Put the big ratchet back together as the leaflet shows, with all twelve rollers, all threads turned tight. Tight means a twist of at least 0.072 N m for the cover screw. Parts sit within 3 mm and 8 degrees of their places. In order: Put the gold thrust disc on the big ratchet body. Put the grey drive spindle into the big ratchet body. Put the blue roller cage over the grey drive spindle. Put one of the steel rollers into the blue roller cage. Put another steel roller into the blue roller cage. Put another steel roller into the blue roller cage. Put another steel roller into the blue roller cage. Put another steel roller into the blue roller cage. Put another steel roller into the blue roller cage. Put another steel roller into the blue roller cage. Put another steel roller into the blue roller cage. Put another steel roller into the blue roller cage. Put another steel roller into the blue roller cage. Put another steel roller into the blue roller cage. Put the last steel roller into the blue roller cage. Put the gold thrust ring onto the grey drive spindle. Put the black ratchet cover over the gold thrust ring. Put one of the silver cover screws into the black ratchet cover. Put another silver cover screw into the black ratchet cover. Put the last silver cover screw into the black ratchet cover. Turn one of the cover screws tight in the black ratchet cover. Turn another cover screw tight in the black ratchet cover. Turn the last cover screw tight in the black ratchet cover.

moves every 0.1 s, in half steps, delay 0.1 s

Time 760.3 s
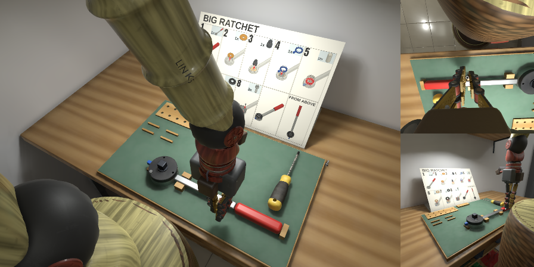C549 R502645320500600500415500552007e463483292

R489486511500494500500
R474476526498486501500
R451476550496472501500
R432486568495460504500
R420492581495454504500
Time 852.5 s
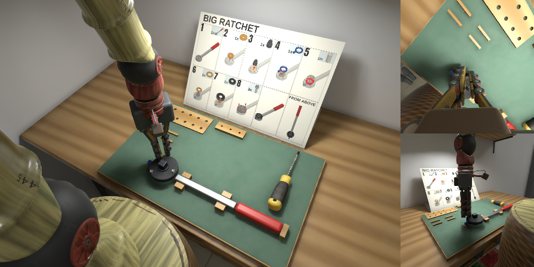C549 R466648365500600499595500532008e456487318

hold
R503500497501508502500
R505500496502548499500
R507500497502592499500
R509500496500620500500
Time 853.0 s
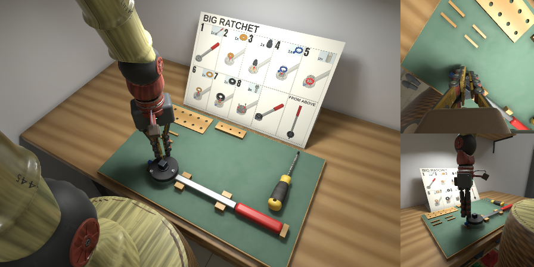C549 R466648365500600500599500513007e456486318

R509500494500626500500
R509500494500626500500
R508500493500626500500
R505500491500626500500
R505500491500618500510
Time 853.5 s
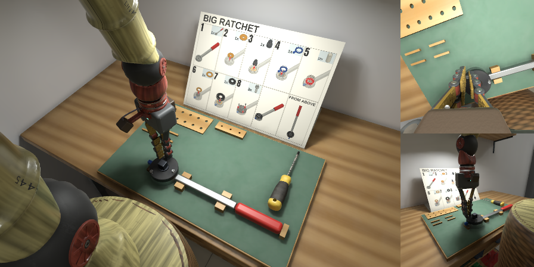C549 R468648364500600500560500420007e457486318

R504500494499578498507
R502500495499536498500
R501500497
R501500497500496500500
R499500498501462502500
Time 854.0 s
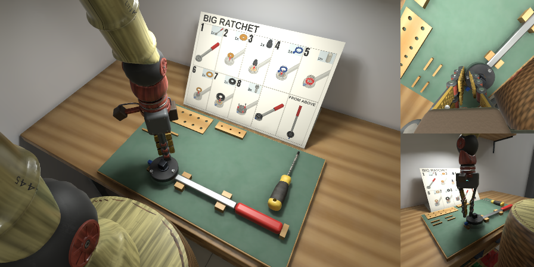C549 R468648363500600500520500402014e457486317

R498500501501426502500
R499500503500406500500
R498502505500400500500
R498502505501400502500
R495502498501400502500
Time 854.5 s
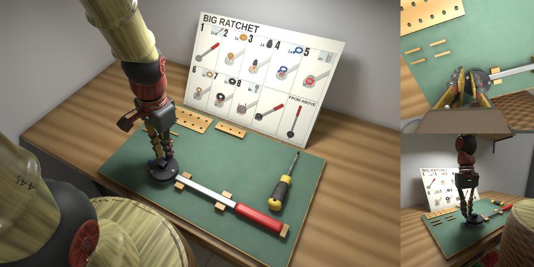C549 R468648365500600500577500436014e457486318

R496502495503400501500
R495502498503406501500
R497502497500438500500
R497502499500474500500
hold
